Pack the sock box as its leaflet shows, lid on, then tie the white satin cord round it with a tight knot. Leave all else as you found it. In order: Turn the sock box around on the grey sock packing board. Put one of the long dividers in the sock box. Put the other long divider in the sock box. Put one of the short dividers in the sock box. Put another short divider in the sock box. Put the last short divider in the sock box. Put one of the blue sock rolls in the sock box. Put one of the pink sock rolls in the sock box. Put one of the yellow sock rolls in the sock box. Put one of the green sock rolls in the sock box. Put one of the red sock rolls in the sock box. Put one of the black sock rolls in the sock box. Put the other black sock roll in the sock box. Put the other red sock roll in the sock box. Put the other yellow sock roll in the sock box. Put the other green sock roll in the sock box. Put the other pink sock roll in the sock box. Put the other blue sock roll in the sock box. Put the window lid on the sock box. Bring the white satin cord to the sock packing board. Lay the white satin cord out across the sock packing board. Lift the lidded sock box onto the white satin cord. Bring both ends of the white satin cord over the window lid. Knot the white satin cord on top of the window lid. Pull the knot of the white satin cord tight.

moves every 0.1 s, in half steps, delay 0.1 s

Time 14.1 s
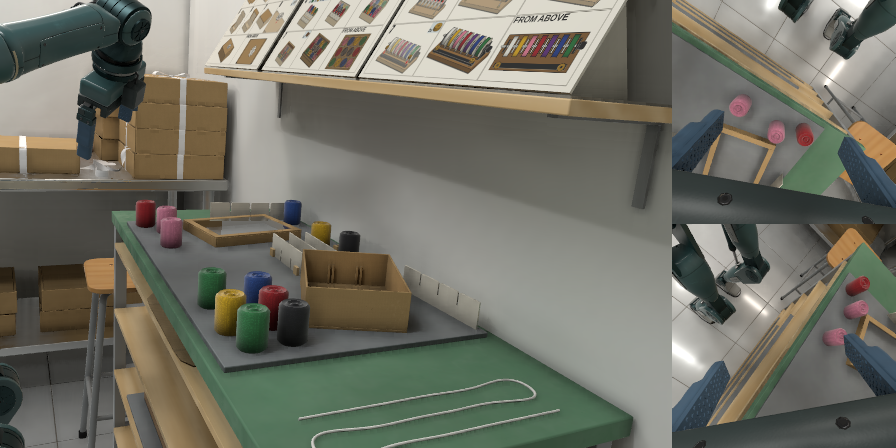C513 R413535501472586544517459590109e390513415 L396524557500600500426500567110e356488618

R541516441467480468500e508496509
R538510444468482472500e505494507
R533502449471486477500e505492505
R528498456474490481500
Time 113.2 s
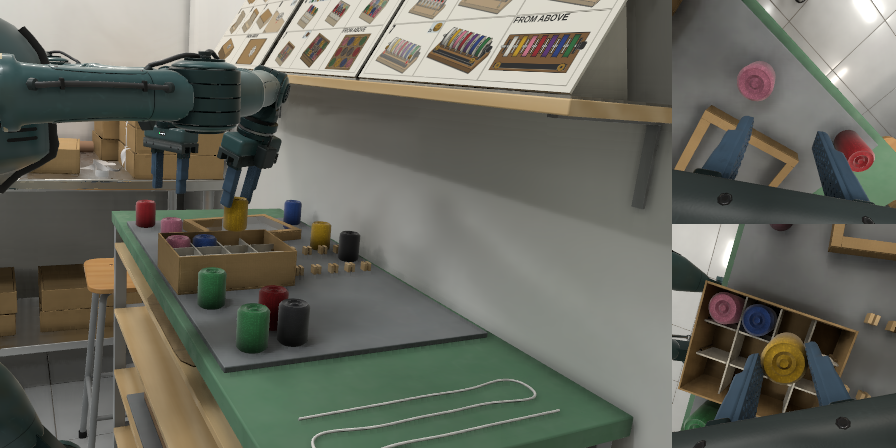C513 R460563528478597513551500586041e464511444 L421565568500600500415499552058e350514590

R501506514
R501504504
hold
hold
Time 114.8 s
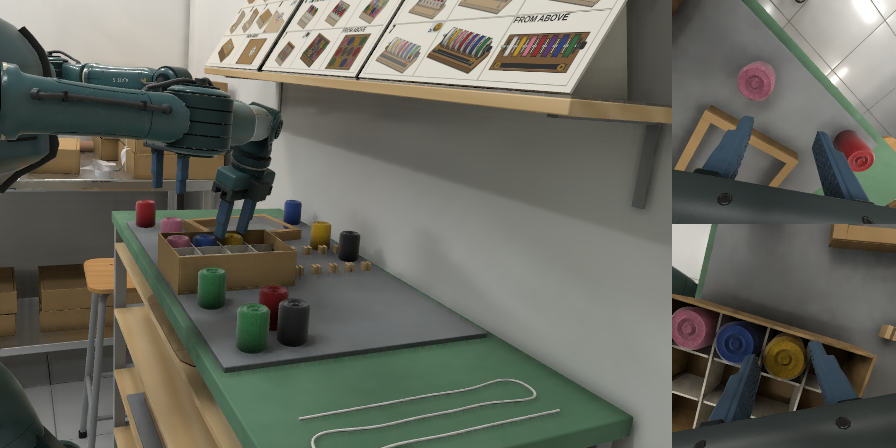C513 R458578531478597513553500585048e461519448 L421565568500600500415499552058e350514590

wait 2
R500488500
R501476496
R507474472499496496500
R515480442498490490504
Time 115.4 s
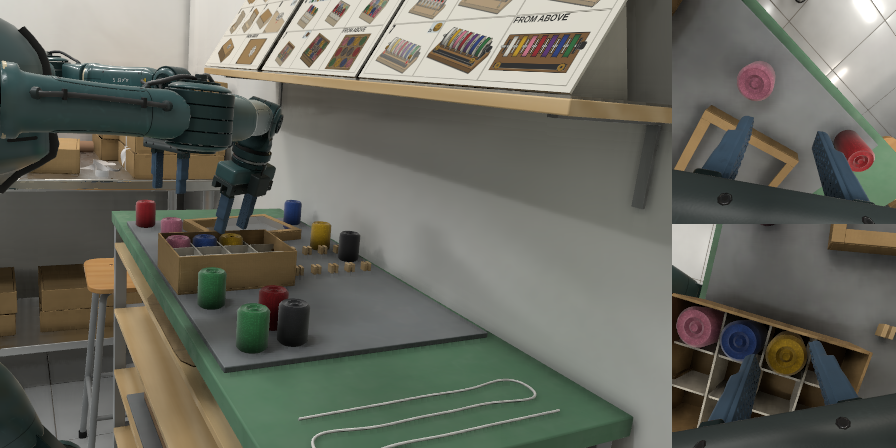C513 R458575530478597513553500585048e461518448 L421565568500600500415499552058e350514590

R522490416497486484500
R527498401496484482500
R528502395496482482500
R528502395496482482504e528474407
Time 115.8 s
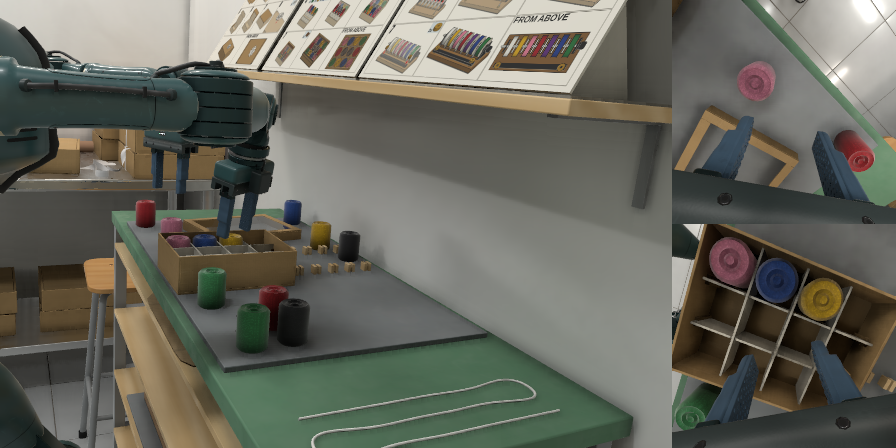C513 R464573509490599510542495591052e471513428 L421565568500600500415499552058e350514590

R528502395495482483500
R528504395495482483500
R528504395495482483500
R528502393492482481500
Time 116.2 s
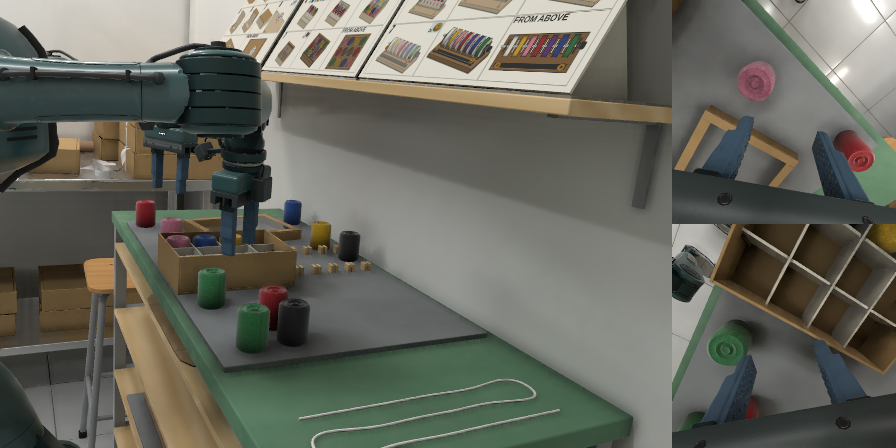C513 R470574486502600506529493596056e475508407 L421565568500600500415499552058e350514590

R528502395490482482500
R528504395491484484500
R528502395491484484500
R526502397491482484500e479484413
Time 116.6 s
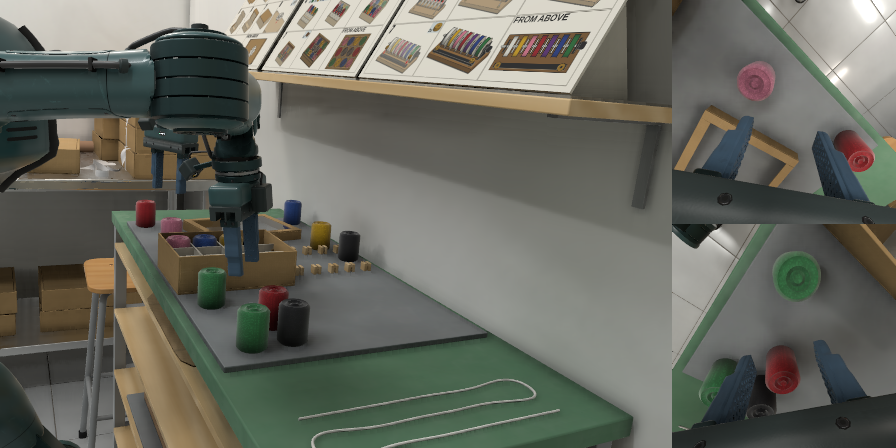C513 R476574466513599502517495598056e474506393 L421565568500600500415499552058e350514590

R524500406493484485500
R521500420493488487500
R515500442494492491500
R509502464497494495500
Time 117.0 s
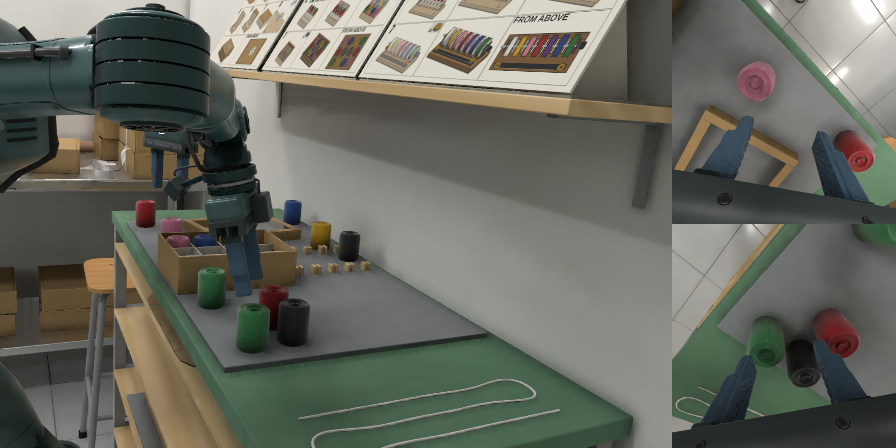C513 R481574447524597499506499600056e468504375 L421565568500600500415499552058e350514590

R505502485
hold
R500500500498500500500
hold
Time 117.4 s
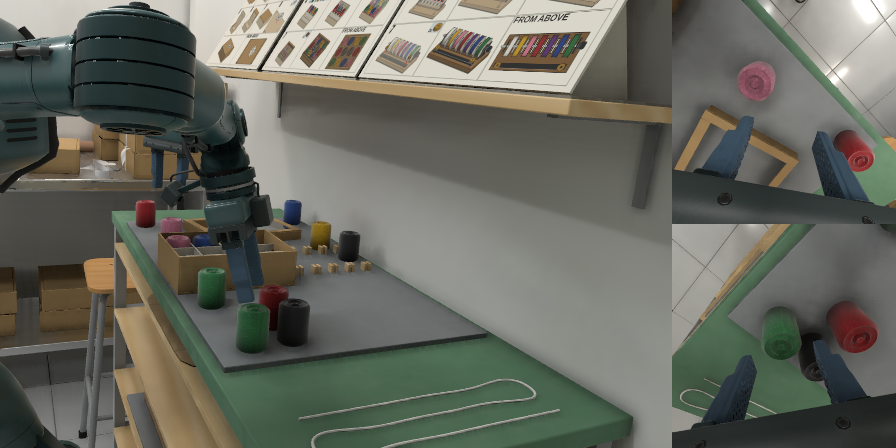C513 R482574444525597499504500600056e467505370 L421565568500600500415499552058e350514590

hold
R502506500
R502514498
R504526497
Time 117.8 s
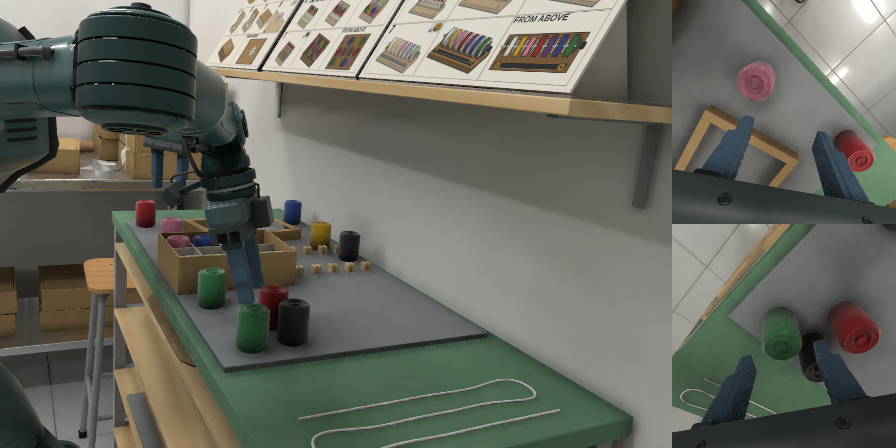C513 R482575444525597499504500600056e467505370 L421565568500600500415499552058e350514590

R507534496500500498500
R508530498
R506520499
hold
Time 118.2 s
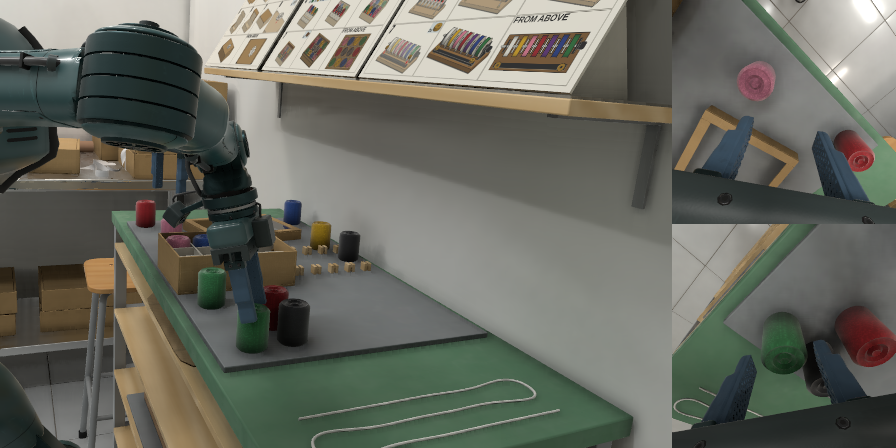C513 R483581444526597498504501600056e467508371 L421565568500600500415499552058e350514590

R500502500
R500500500500502500478
hold
R500500500500500500500
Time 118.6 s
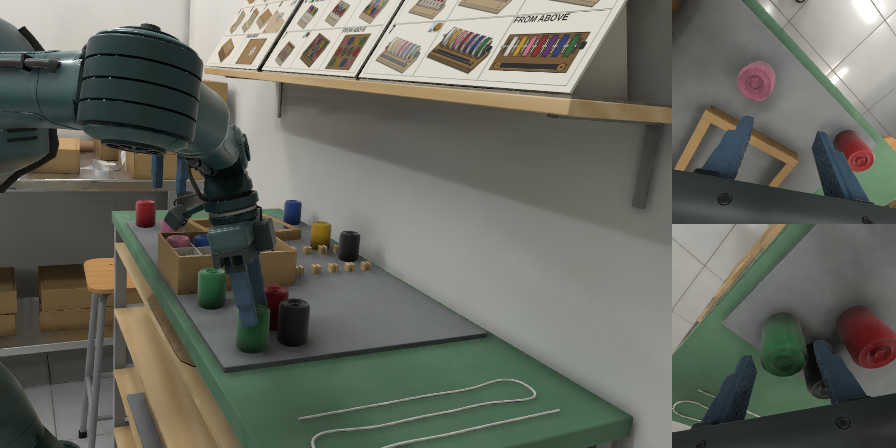C513 R483582443526597498505501600051e467508371 L421565568500600500415499552058e350514590

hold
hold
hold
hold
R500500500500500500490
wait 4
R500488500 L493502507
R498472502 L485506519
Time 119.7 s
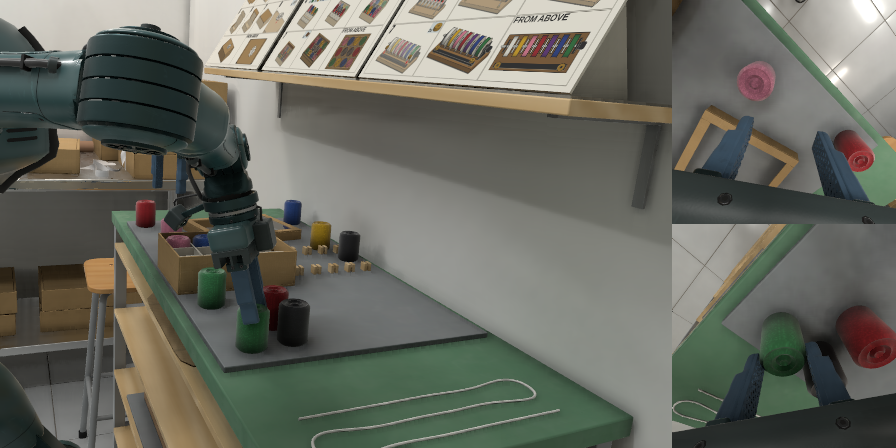C513 R483582443526597498504500600041e467508371 L421565568500600500415499552058e350514590

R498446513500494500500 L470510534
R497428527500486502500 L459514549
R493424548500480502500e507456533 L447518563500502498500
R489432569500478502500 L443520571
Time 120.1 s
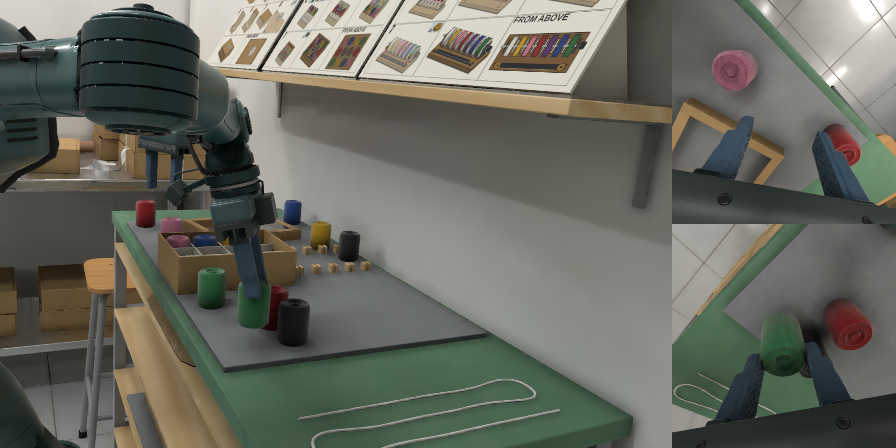C513 R483571446526597500499500600041e467504372 L416567574500600500415499552058e342514588

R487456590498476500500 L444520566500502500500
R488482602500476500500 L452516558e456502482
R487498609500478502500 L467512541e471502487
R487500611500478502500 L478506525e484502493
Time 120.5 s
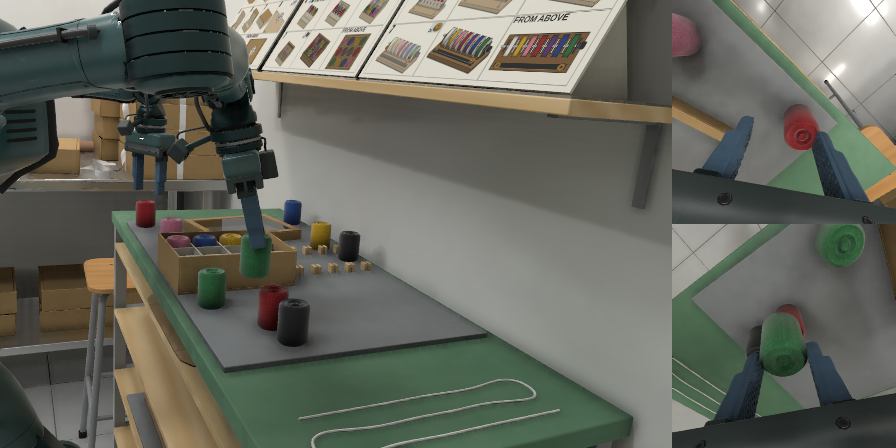C513 R480562467524597504480501598041e472498392 L403572590500600500416500554058e328514583

R485500609500478500500 L490502512
R485502609502478500500
R487500609502476500500 L500500500
R487500609502474500500 L500500500
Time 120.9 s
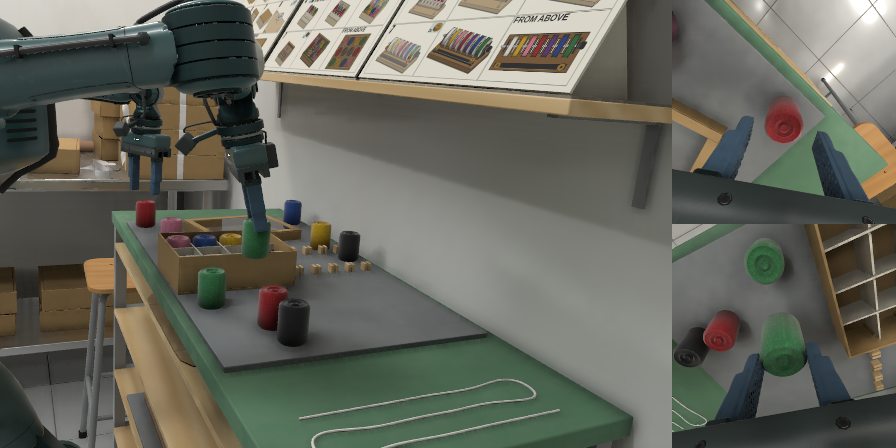C513 R477562488523597507467501594041e473498409 L401572592500600500416500554058e327514582

R487500609502472498500
R487500611504472497500
R487500611504472497500
R487502609502474498500
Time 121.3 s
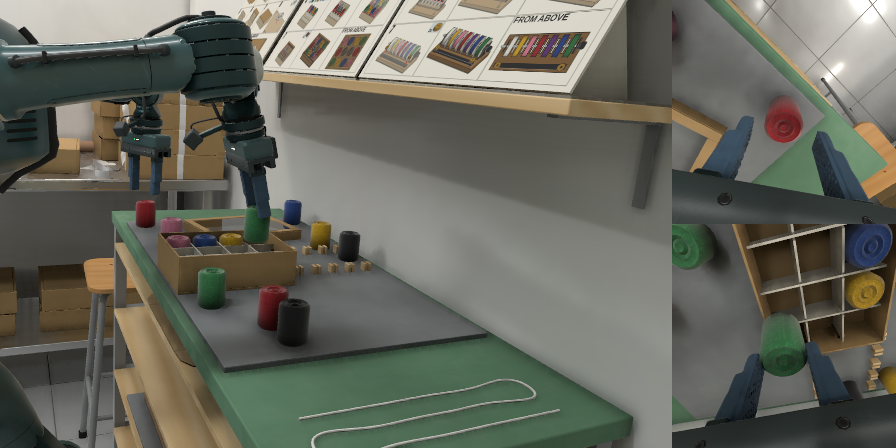C513 R473562514521597513447500584041e468502434 L401572592500600500416500553058e327514582

R489506598502476498500
R492510583502478498500
R496512560504484497500
R497510535502490500500
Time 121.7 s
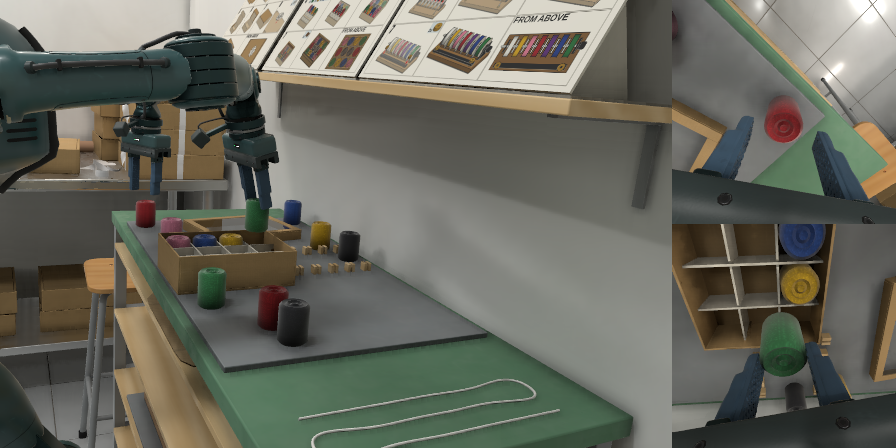C513 R471563532519597516434501575041e461505448 L401572592500600500416500553058e327514582

R501506514
R503502504
hold
hold
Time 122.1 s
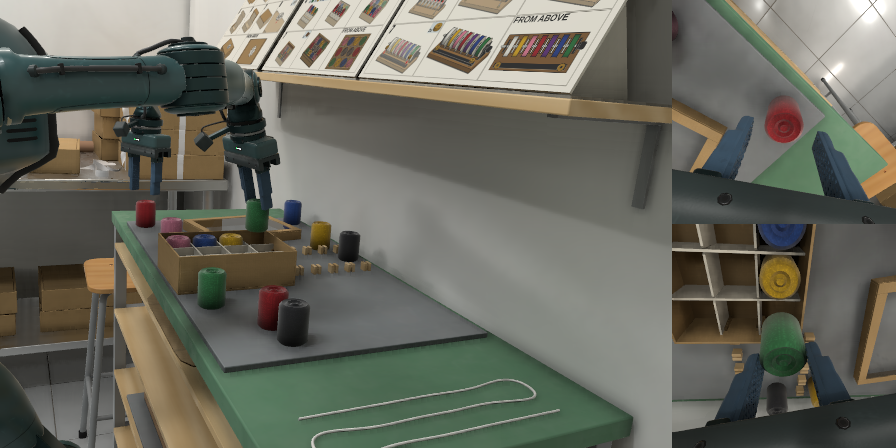C513 R470564537518597517431500572041e458507452 L401572592500600500416500554058e327514582

R504506499502500498500 L500504502
R504516499 L501510504
R502526500 L503518505
R502534500 L503522505
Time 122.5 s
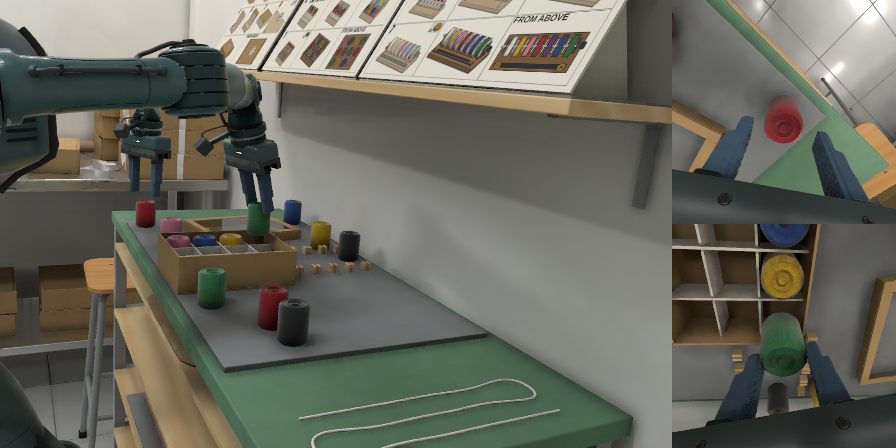C513 R471567537519596518431500572041e458507451 L401573592500600500416500553058e327514582

R500540500 L501524504
R500538500 L500524502
R500530500 L500520502
R500522500 L500514502
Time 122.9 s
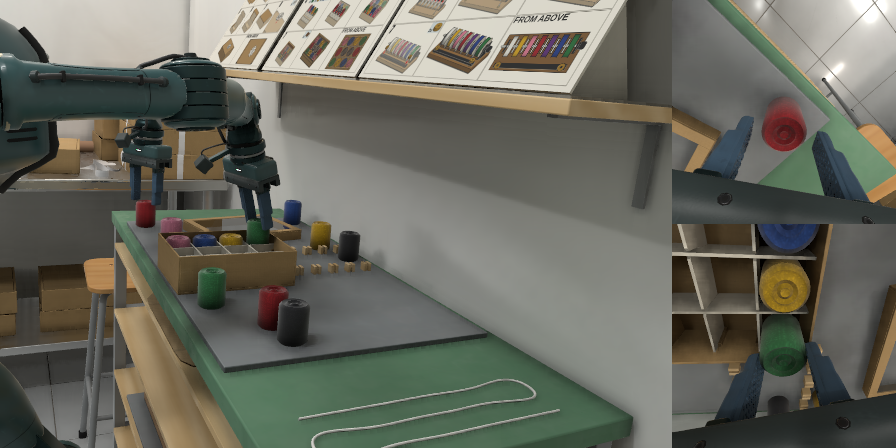C513 R471575537519597518431500572041e458512452 L402579593500600500415500553058e328514583

R500512500 L500508500
R500504500500502500500
hold
R500500500500500500514 L500500500500500500477
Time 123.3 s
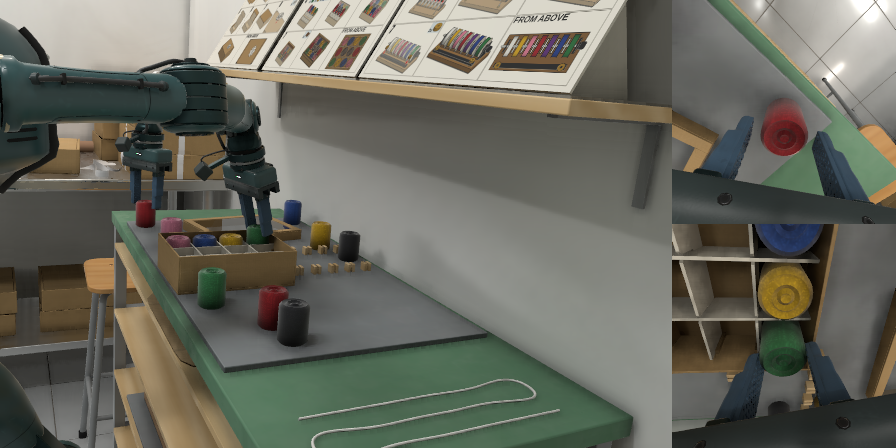C513 R471577537519596518431500573041e458513452 L402580593500600500416500554058e328514583

R500500500500500500507
hold
hold
hold
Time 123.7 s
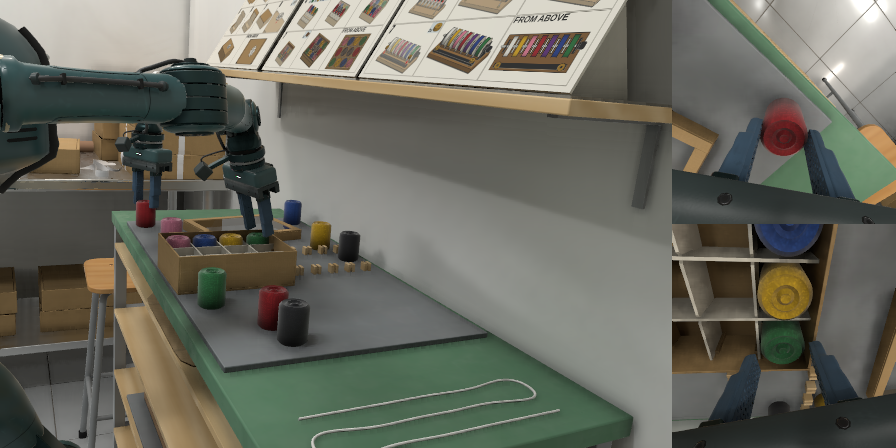C513 R471577537519596518431500573048e458513452 L402580593500600500416500554041e328514583

hold
R500486500 L500486500500500500490
R501474496 L502470498
R509474472500506502500 L506446489500502500500
R515480444499514506504 L512426477500504500500
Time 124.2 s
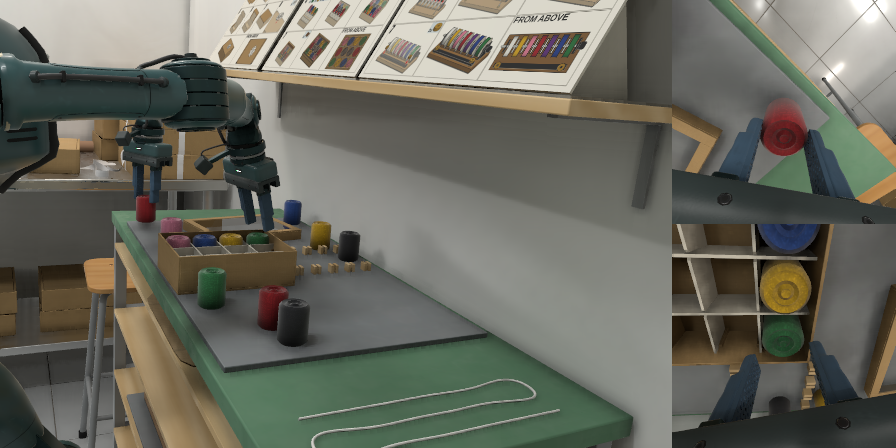C513 R472573535519597518432500574048e460511450 L402574593500600500416500554041e328514583

R524490418498522509500 L524422455500506500500
R528500403498526511503 L532432435498508500500
R528504396498528511500 L541458418498508502500
R530504396498528511500 L547484407500506500500
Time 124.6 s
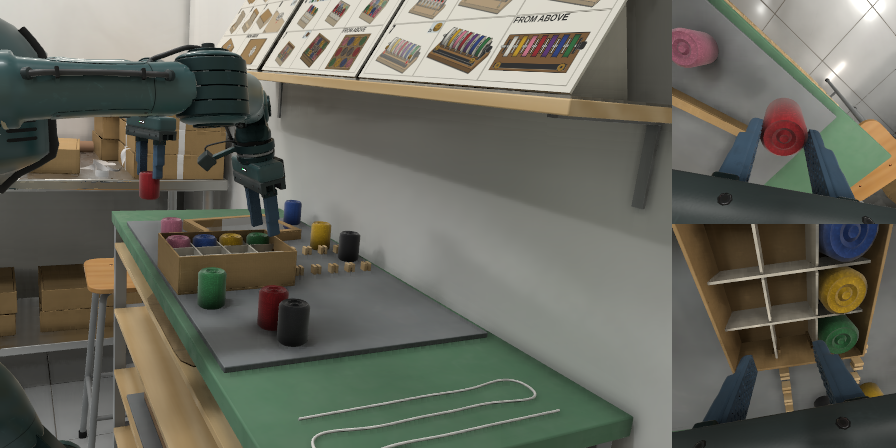C513 R477572515516598514447497585054e469508432 L409560580500600500419500558041e334514585

R530506396496528513500 L548498401500506500500
R528506395496528513500 L548502401498506500500
R528506396496528511500e513492414 L548500403498506500500e591498519
R530504396496528509503 L548500401500508500500e600494513
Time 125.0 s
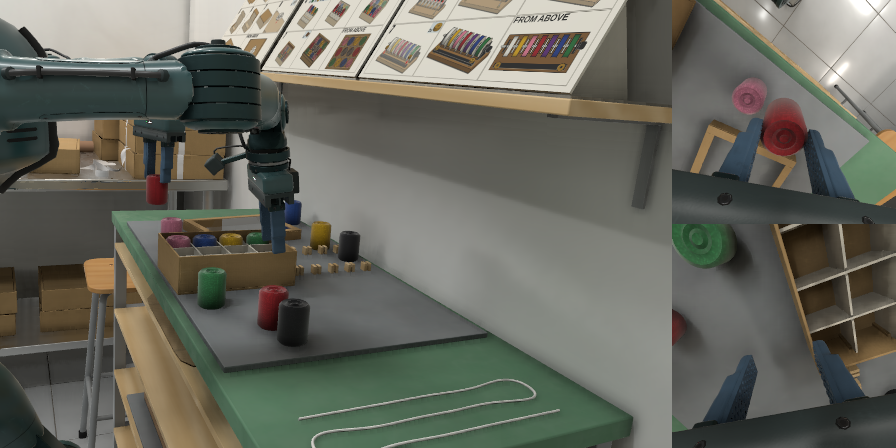C513 R483573496510599510463495593054e473508418 L417560561499600500421499561041e346514589

R528504396496528509500 L548500401500508498500e607492505
R528504396494528509500 L548502401498508498500e613494496
R530504396494528509500 L548500401498508500500e620490486
R531504398495528507500 L548500401500508500500
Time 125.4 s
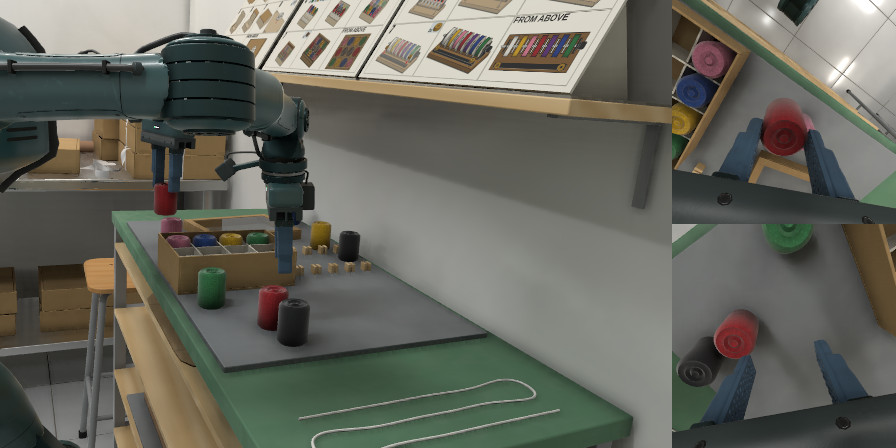C513 R489574474506600505484496599057e474507399 L428560540500600500425500566041e369513591

R527504409495524507500 L550500400500508500500
R521502422495520507500 L548502403500508498500
R514502446497516505500 L545506409498508498500
R510502467498510502500 L539508421498506498500
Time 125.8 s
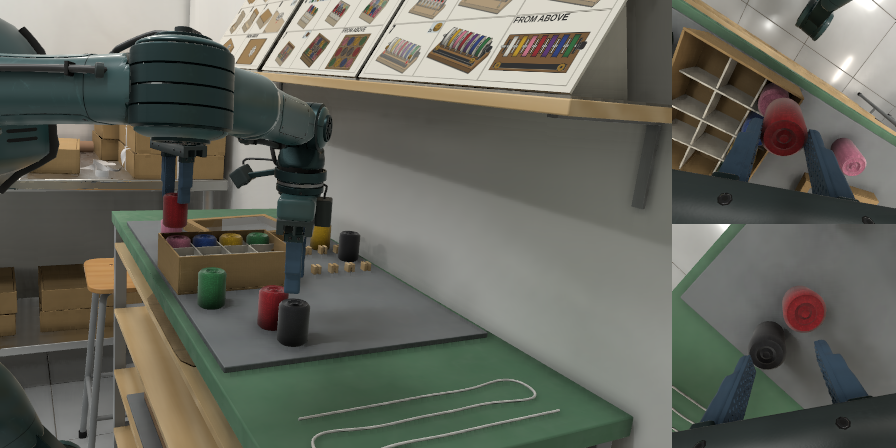C513 R495574455501600501501499600057e472508384 L438560518500600501429499570041e396511583

R505502485 L527510442500504500500
L518512466
L507508484
hold
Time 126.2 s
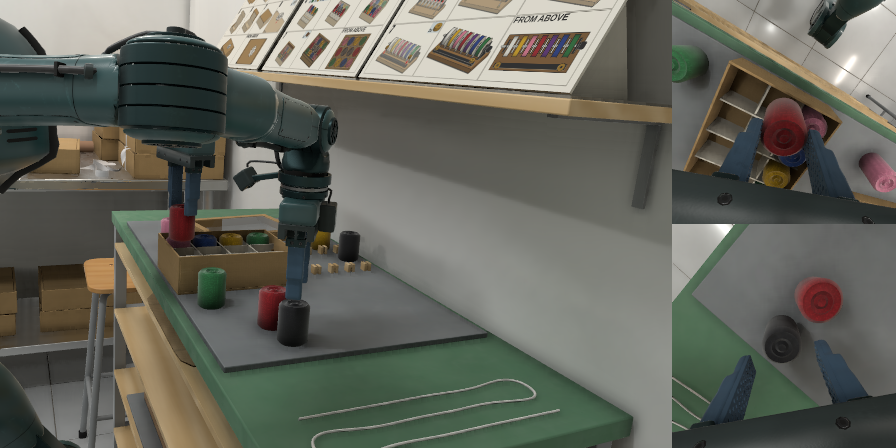C513 R496575452500600501504499600057e471508380 L443562507500600501430499572041e410512575

L500500500
hold
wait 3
R500498502 L498500502
hold
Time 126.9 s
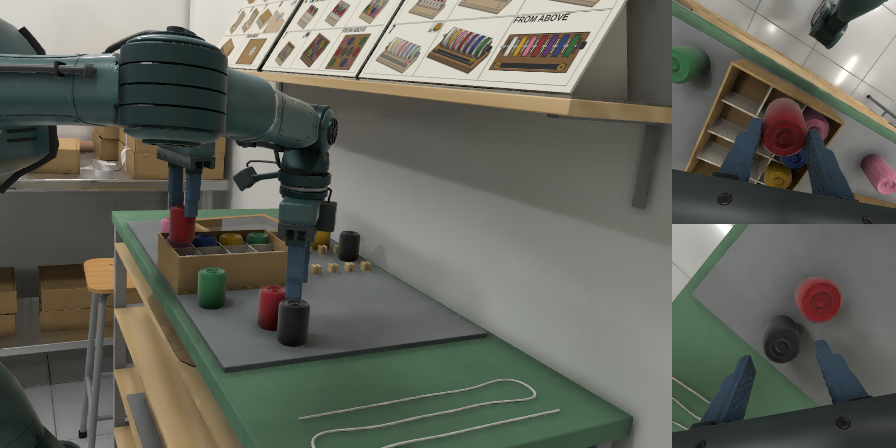C513 R496575452501600501504499600057e471508381 L443562507500600500430499572041e410512575

hold
hold
R498506498498500500500 L506506499498502500500
R496512499 L510516500
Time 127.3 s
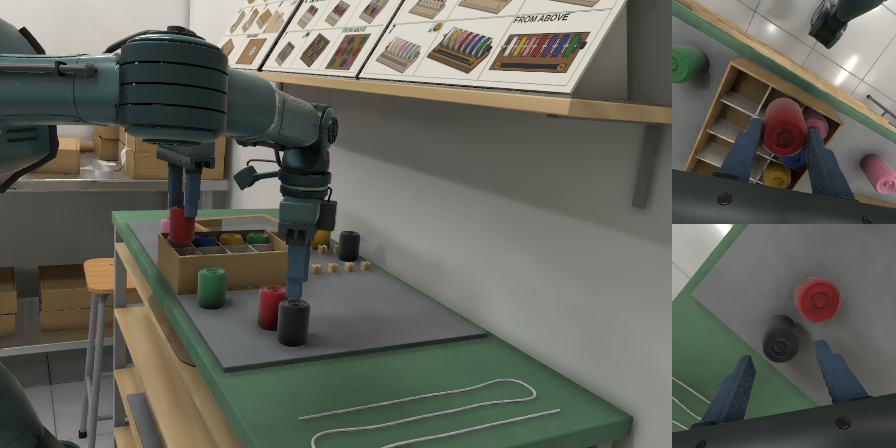C513 R496574452501600501504499600057e471508381 L443563507500600500431500572041e410513575

R496518499 L508528498e502508500
R498520498 L504538499500500498500e502510500
R498522498 L500542500
R498524500 L500542500
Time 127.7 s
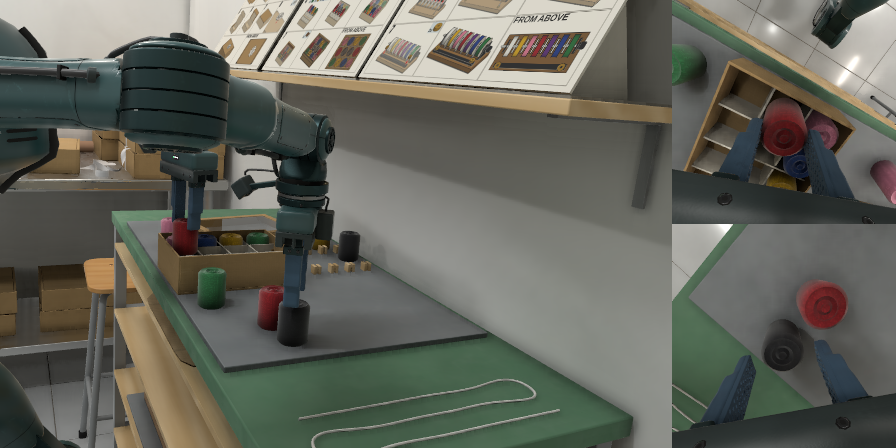C513 R495578452500600500504500600057e471509381 L445569507500600500431500572041e410514574

R500520500 L500534500
R502514500 L500526498
hold
L498504500
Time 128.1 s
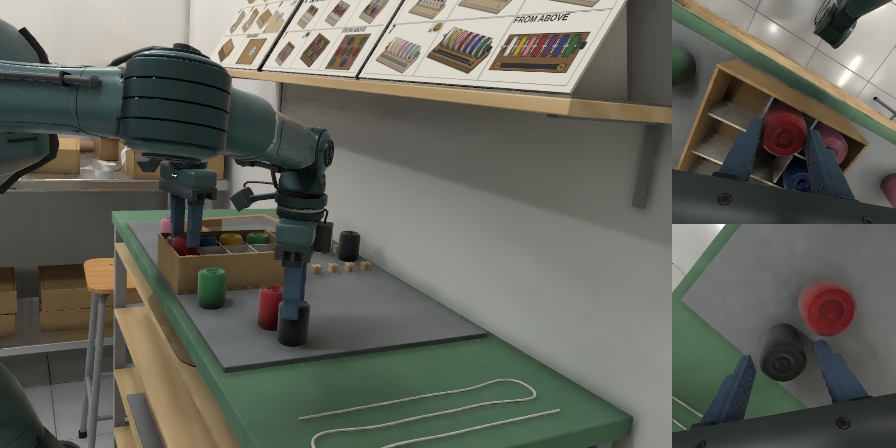C513 R495582452500600500504500600057e471511381 L445576507500600500431500572041e410518574

hold
R498500500500500500477 L500500500500500500514
L500500500500500500507
R500500500
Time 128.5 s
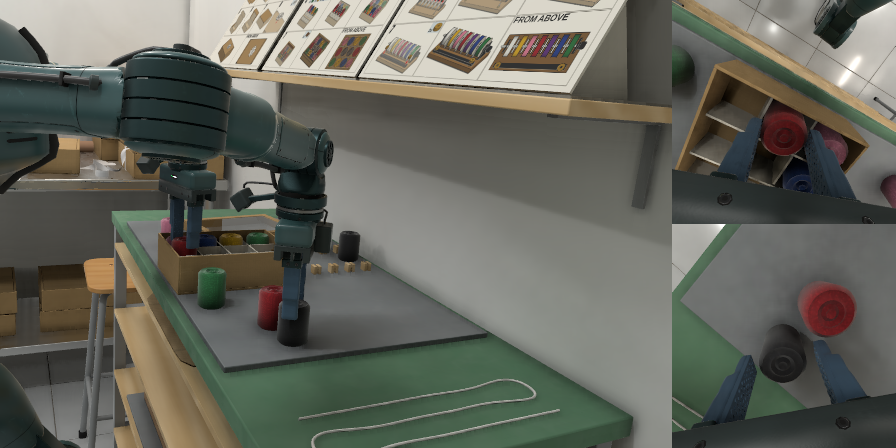C513 R495582452500600500504500600046e471511381 L445576507500600499431501572048e410519574

L500500500
hold
hold
hold
R500500500500500500490
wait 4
R500488500 L500486500
R500472500 L505474503500500500503
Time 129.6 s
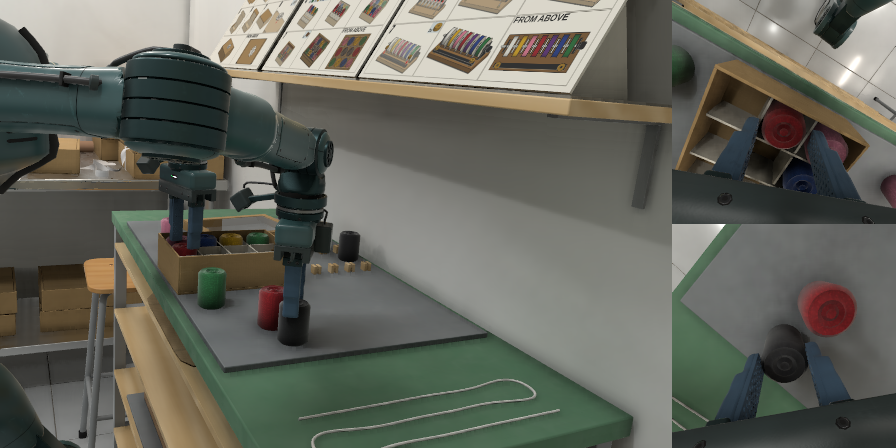C513 R495582452500600500504500600041e471511381 L445576507500600499431501572048e410518574

R497448505500502500500 L529474523504500497500
R496428509500504500500e499464506 L558482544507500493504
R495412515500504502500e498454511 L579492558510500490500
R492400520500506502500 L589500566512500487500
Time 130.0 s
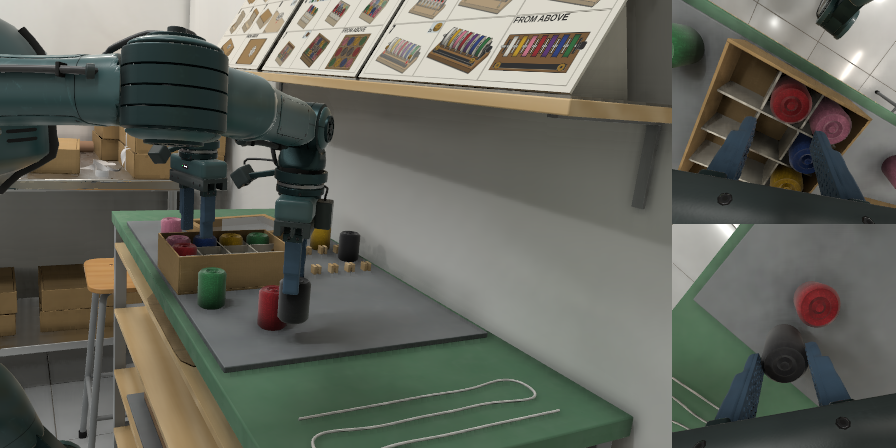C513 R494569453500600500506500600041e471504382 L453571513504600503431501572053e410515575

R490400522498506500500 L593504567512502487500
R487404529498506500500 L593504569512502487504
R478426551500506500500 L595504569513502485500
R470452575500506500500 L595502569513500485500
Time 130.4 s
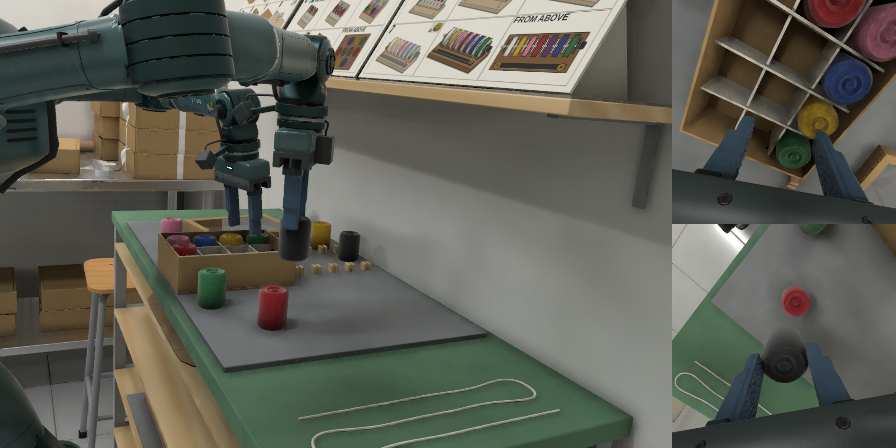C513 R492551458500600499510501599041e471497385 L470571526511599510432500573057e411515574

R463476591500506500500 L595502569511500486500
R462492595500508500500 L595502569512502487500
R460500596500508500500e499488586 L593504569514502487500
R460502596502506500500e493488589 L593502567513502485500
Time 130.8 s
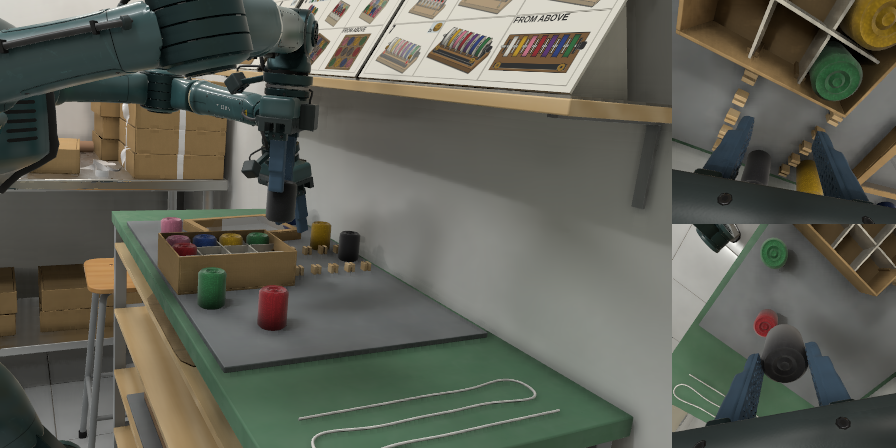C513 R485544476500600499515501599041e472493401 L490572541520596518432500573057e415515570

R460500598502506500500 L588502564511500486500
R460502598500506500500 L578502556510500488500
R460504596500508500500 L557502542508502490500
R461510593502508500500 L535502524
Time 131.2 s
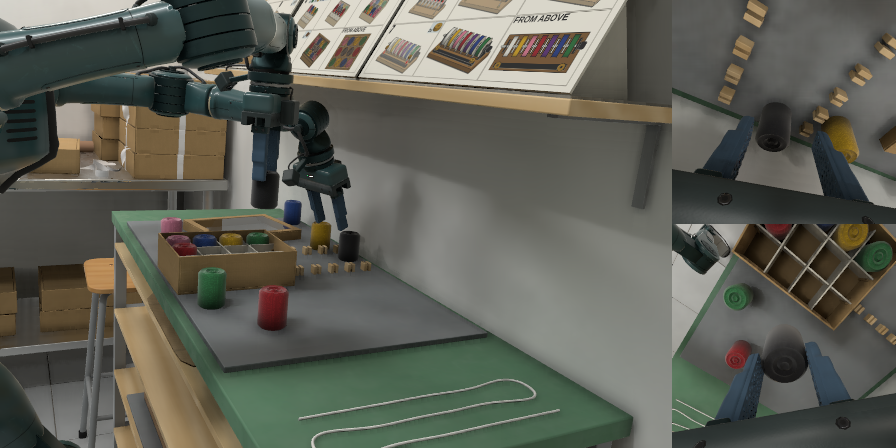C513 R475545499500600499521501598041e468492427 L510572555529592526432500573057e423517562

R467534582502508500500 L516500511504500497500
R473560569500508500500
R481576549500508500500 L502500500
R489576529502506500500
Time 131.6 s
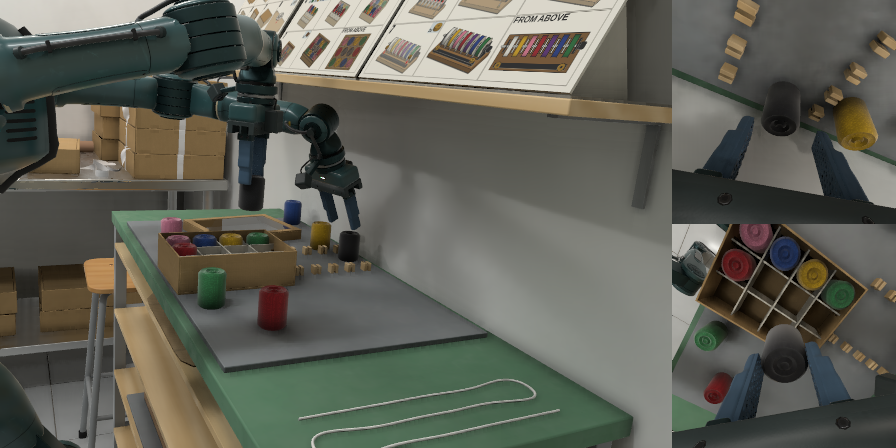C513 R469551514500600499526501597041e464496439 L513572558531591528432500574057e424517561

R495558515502504500500
R498536509
R497516505500502500500
hold
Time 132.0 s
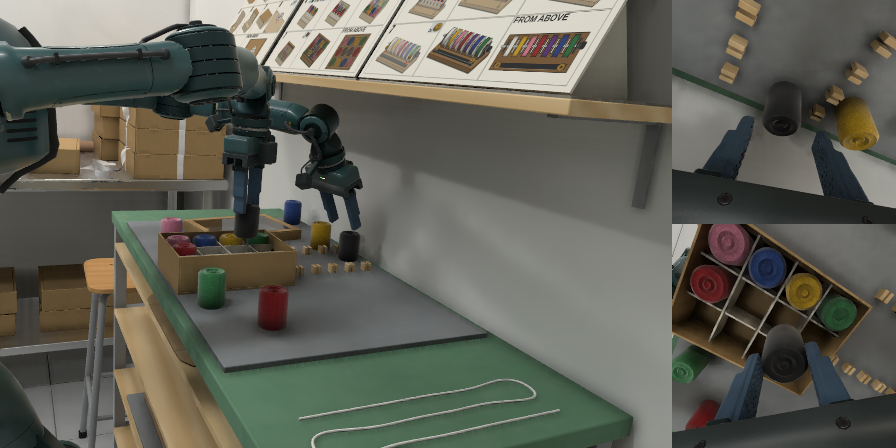C513 R467564519500600499529501596041e463502444 L514572557531591528432500574057e424517561

hold
hold
hold
R494508501 L504504501
R488520502502500500500 L509510504
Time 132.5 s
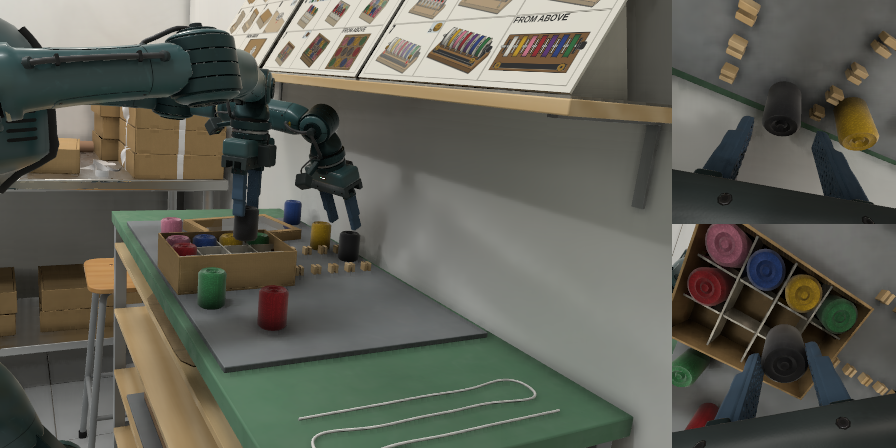C513 R467565519500600499530501595041e463503444 L514572558531591528432500574057e424517560

R492536502 L512516508500500498500
R498546500 L512520508
R500550500 L512522510
R500550500 L510522508
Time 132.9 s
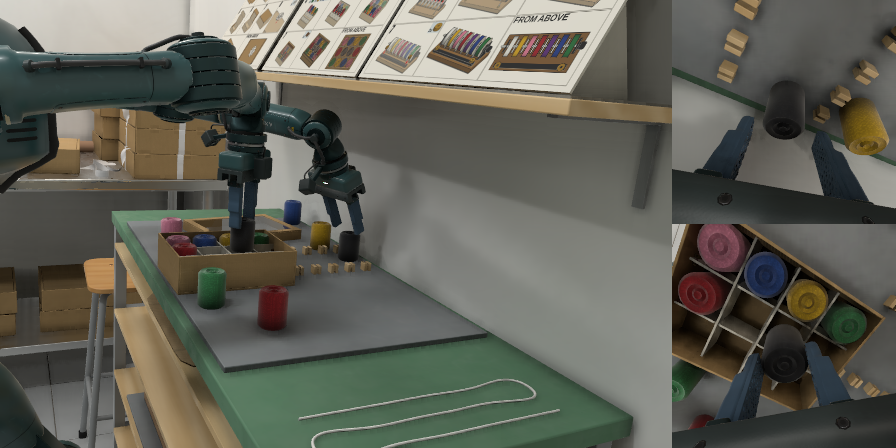C513 R465572519500600500530500595041e463508444 L516576559532591528432501574057e426519558

R502542500 L507518507
R500532500 L505514505502500500500
R500518500
L502502500
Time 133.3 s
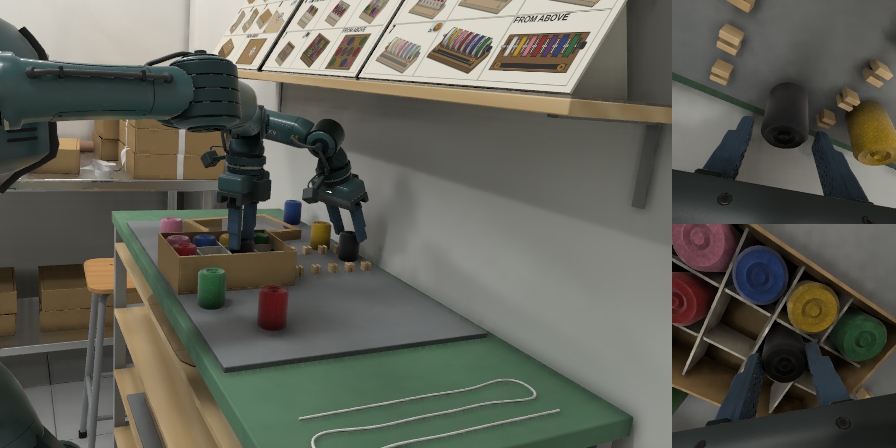C513 R465581519500600500530500596041e463511445 L518579560531590529432500574057e427521557

hold
R500500500500500500514 L500500500500500500478
R500500500500500500507
L500500500
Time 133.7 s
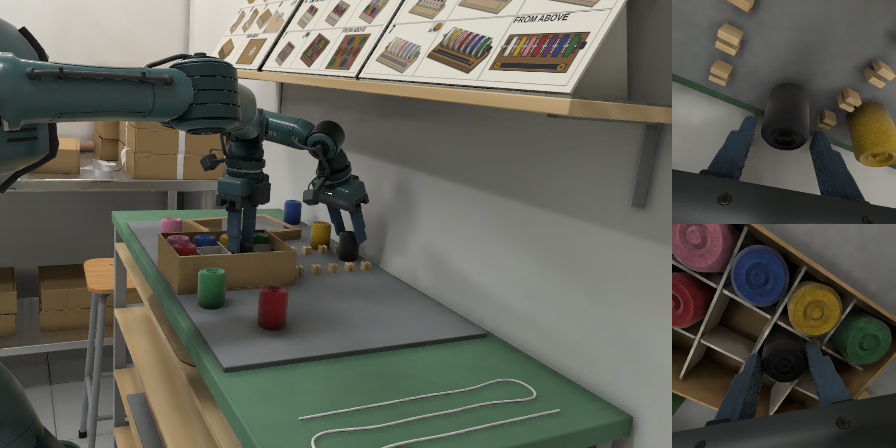C513 R465581519500600500530500595048e463511445 L518579560532590529432500574043e427521557

hold
hold
hold
R500490500
R501480496500500498503 L500498500500500500490
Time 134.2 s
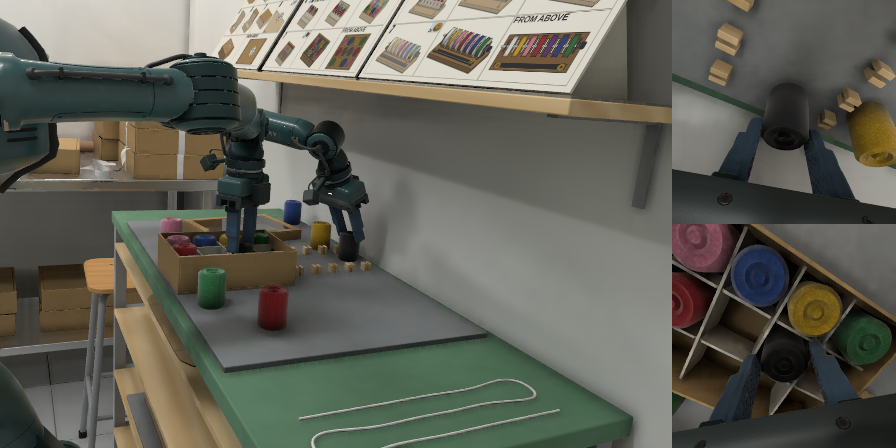C513 R465581519500600500530500595048e463511445 L518579560532590529432500574042e427521557

R508474478499496496500 L500488500
R516474456499494494500e520468457 L500476498
R525482432498492492500e528466435 L490466492503504493500
R532494414498488488505 L478462482507510486500
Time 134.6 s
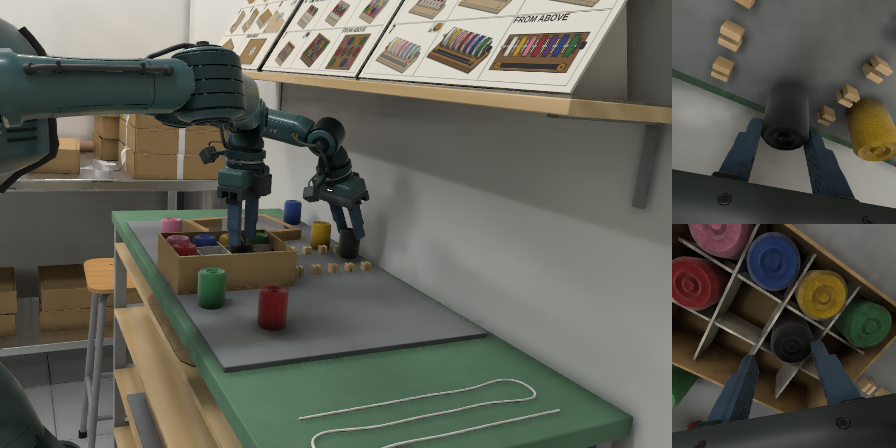C513 R467576515503600500527499596051e466507440 L518577560532590529432500574041e426520557

R535498407498488488500 L457460470511518484500
R535498407498488488500 L440454455511524484500
R535498407498488488500 L428452447508526488500
R533498408498488488500 L426454443505526497500
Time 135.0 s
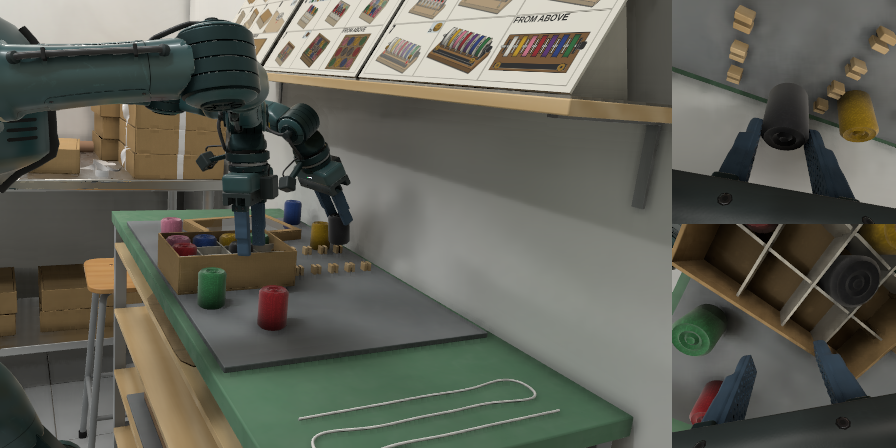C513 R475575493513599500518498598056e473501417 L507567552547583530444502583041e413513572

R533498408496488489500 L425464441500526508500
R535498407495488487500 L423474440496526519500
R531498418496490489500e495484425 L419486439493526524500e479478516
R525498432498492490500e494486438 L416496437490526522500e476484513
